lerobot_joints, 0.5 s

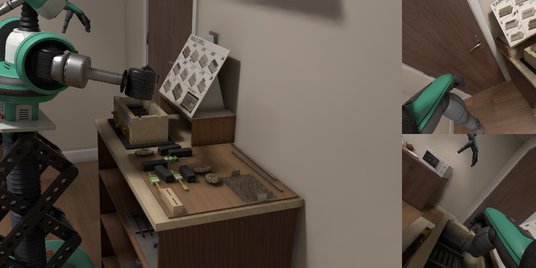R joints 84 36 -92 98 119 -23 -44, 478 95 976, 9 47 -88, 17 86 48, 18, tips 15 24 124, 15 70 126, 7 44 74, -10 41 65, -22 40 59. L joints 78 111 -45 108 104 -78 3, 364 498 1188, 0 0 -100, -100 0 0, 96, tips 15 12 123, 21 -106 124, 4 -106 125, -13 -107 122, -28 -104 102. Torso joints 273. Base. Camera -363 -1726 1525, 51 79 -34, 84 -53 5
{"right_j1.pos": 83.7, "right_j2.pos": 35.8, "right_j3.pos": -91.7, "right_j4.pos": 98.4, "right_j5.pos": 119.1, "right_j6.pos": -22.8, "right_j7.pos": -43.9, "right_grip.pos": 19, "right_thumb_x.pos": 15.1, "right_thumb_y.pos": 24.0, "right_thumb_z.pos": 124.3, "right_index_x.pos": 15.0, "right_index_y.pos": 70.4, "right_index_z.pos": 125.8, "right_middle_x.pos": 6.7, "right_middle_y.pos": 43.8, "right_middle_z.pos": 73.6, "right_ring_x.pos": -9.9, "right_ring_y.pos": 40.8, "right_ring_z.pos": 65.3, "right_little_x.pos": -21.9, "right_little_y.pos": 39.9, "right_little_z.pos": 58.6, "left_j1.pos": 77.6, "left_j2.pos": 110.8, "left_j3.pos": -44.7, "left_j4.pos": 108.1, "left_j5.pos": 104.0, "left_j6.pos": -77.7, "left_j7.pos": 3.1, "left_grip.pos": 100, "left_thumb_x.pos": 15.1, "left_thumb_y.pos": 12.0, "left_thumb_z.pos": 123.1, "left_index_x.pos": 21.1, "left_index_y.pos": -105.7, "left_index_z.pos": 124.2, "left_middle_x.pos": 4.0, "left_middle_y.pos": -106.2, "left_middle_z.pos": 125.3, "left_ring_x.pos": -12.5, "left_ring_y.pos": -106.9, "left_ring_z.pos": 121.5, "left_little_x.pos": -28.1, "left_little_y.pos": -104.4, "left_little_z.pos": 102.2, "t1.pos": 273.5, "forward.pos": 0.0, "left.pos": 0.0, "turn_left.pos": 0.0}

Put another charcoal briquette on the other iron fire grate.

{"right_j1.pos": 99.2, "right_j2.pos": 60.8, "right_j3.pos": -104.6, "right_j4.pos": 119.1, "right_j5.pos": 98.8, "right_j6.pos": -20.6, "right_j7.pos": -13.8, "right_grip.pos": 19, "right_thumb_x.pos": 15.2, "right_thumb_y.pos": 24.3, "right_thumb_z.pos": 124.3, "right_index_x.pos": 15.3, "right_index_y.pos": 69.6, "right_index_z.pos": 125.3, "right_middle_x.pos": 6.7, "right_middle_y.pos": 43.9, "right_middle_z.pos": 73.8, "right_ring_x.pos": -9.9, "right_ring_y.pos": 39.8, "right_ring_z.pos": 66.2, "right_little_x.pos": -20.9, "right_little_y.pos": 38.9, "right_little_z.pos": 59.8, "left_j1.pos": 77.6, "left_j2.pos": 110.9, "left_j3.pos": -45.0, "left_j4.pos": 108.2, "left_j5.pos": 104.0, "left_j6.pos": -77.5, "left_j7.pos": 3.0, "left_grip.pos": 100, "left_thumb_x.pos": 15.1, "left_thumb_y.pos": 12.0, "left_thumb_z.pos": 123.1, "left_index_x.pos": 21.1, "left_index_y.pos": -105.7, "left_index_z.pos": 124.2, "left_middle_x.pos": 4.0, "left_middle_y.pos": -106.2, "left_middle_z.pos": 125.3, "left_ring_x.pos": -12.5, "left_ring_y.pos": -106.9, "left_ring_z.pos": 121.5, "left_little_x.pos": -28.1, "left_little_y.pos": -104.4, "left_little_z.pos": 102.2, "t1.pos": 274.5, "forward.pos": 0.0, "left.pos": 0.0, "turn_left.pos": 0.0}
